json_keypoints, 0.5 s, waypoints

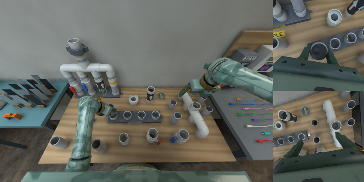R 453 -297 986, 27 1 -96, -1 -100 -1, 110. L 451 162 844, 44 -25 -86, -49 -87 0, 47. Base. Head 0 50. Camera 133 0 1397, 64 0 -77, 0 -100 0
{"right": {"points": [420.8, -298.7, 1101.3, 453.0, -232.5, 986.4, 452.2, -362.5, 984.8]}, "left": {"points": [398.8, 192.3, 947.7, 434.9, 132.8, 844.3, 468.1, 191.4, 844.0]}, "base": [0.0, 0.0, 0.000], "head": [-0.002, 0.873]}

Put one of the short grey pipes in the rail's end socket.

{"right": {"points": [421.0, -298.7, 1100.9, 453.2, -232.5, 986.0, 452.4, -362.5, 984.4]}, "left": {"points": [394.8, 191.2, 932.3, 434.1, 138.8, 828.4, 460.2, 184.9, 828.5]}, "base": [-0.2, -0.2, 0.000]}
